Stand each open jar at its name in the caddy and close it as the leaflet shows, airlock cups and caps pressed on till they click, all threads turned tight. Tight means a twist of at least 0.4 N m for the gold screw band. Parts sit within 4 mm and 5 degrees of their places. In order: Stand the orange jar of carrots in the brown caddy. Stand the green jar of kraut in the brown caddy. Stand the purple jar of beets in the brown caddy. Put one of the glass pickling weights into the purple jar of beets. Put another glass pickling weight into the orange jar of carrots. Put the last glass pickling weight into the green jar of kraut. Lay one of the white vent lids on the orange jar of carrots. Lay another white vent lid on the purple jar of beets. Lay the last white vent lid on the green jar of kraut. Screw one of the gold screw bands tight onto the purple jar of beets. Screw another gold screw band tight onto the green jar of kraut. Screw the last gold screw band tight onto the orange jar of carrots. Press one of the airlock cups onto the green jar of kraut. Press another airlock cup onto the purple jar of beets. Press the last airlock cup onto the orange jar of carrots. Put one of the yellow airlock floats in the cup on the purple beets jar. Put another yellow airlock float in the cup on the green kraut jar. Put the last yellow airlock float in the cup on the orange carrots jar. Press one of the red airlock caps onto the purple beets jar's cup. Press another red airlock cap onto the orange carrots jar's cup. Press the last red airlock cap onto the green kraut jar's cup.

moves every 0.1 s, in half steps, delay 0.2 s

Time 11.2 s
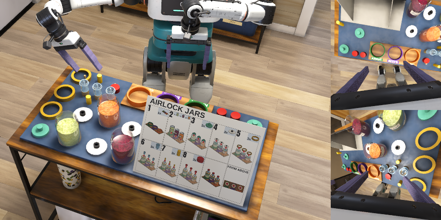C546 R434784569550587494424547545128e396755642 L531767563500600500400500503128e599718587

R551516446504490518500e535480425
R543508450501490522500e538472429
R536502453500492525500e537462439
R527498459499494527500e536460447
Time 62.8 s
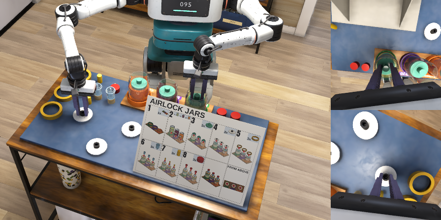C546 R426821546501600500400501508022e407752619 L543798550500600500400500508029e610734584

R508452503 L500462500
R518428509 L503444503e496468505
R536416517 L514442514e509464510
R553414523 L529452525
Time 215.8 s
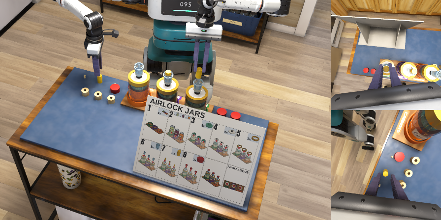C546 R437809598500600500493500400037e393746659 L542760548498594466400500508021e614713592

L503522499
L500522500e504504499
L500522500e504504499
L500526500e505508498
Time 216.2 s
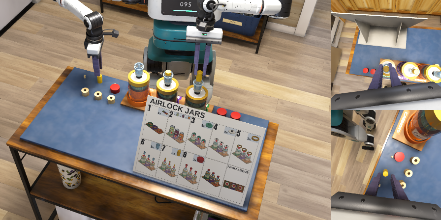C546 R437809598500600500493500400037e393746659 L543764548498594466400500507021e615714592

L500534500
L500532500
L500524500
L500512500
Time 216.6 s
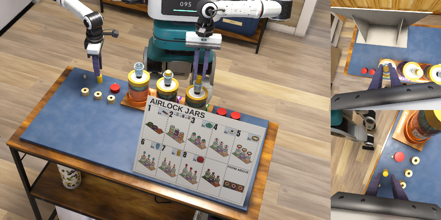C546 R437809598500600500493500400037e393746659 L543770548498594466400500508021e616716592

L500506500
hold
hold
R502508501 L500502500500500500510
R504518501500502500500 L500502500500500500509
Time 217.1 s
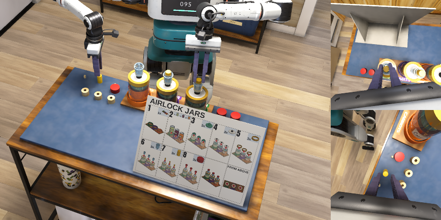C546 R437809598500600500493500400037e393746659 L543773548497594466400500508021e616717591

R504528501
R502532501
R500522500
R500510500
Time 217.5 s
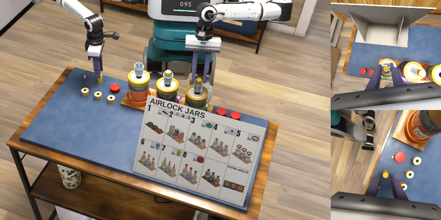C546 R438813598500600500492500400037e393746659 L543773548497594466400500508031e616718591

hold
hold
R500500500500500500474
hold
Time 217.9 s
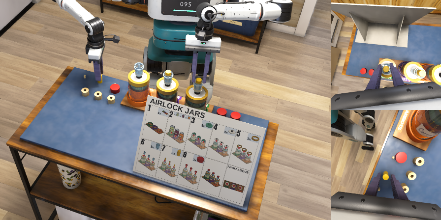C546 R438816598500600500492500400037e393747659 L543773548497594466400500508030e616718591

hold
hold
hold
hold
hold
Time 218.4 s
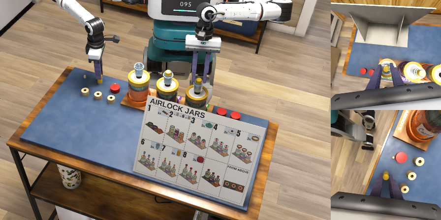C546 R438816598500600500492500400020e393746659 L543773548497594466400500508030e616718591

hold
R500494500 L500492500
R500482500 L502482501
R500462500 L506460502501496503500
R504442499 L512444502505488504527
R519426490 L534450506514466509500
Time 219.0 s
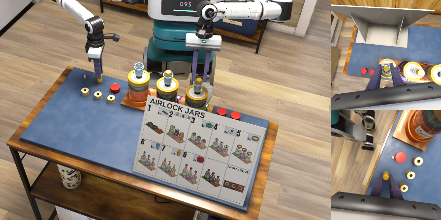C546 R438813598500600500492500400020e393746659 L543770548497594466400500507030e616717591

R535420478e507456450 L559472508523444514500e526490516
R547418470e512440436 L575510510526428516500e538506513
R552418466 L576544512527424514500e545522510
R557422465 L568574511525430509500
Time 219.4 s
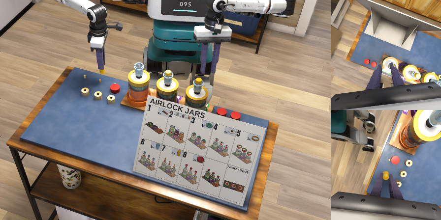C546 R445794594499600500492499400020e395738649 L554763550498598479406492467047e622714595

R559424464 L556592509520440505500
R559426464 L544602507516452502500
R560428462 L534604506513464500500
R563430461 L526608505508476501500e520544498
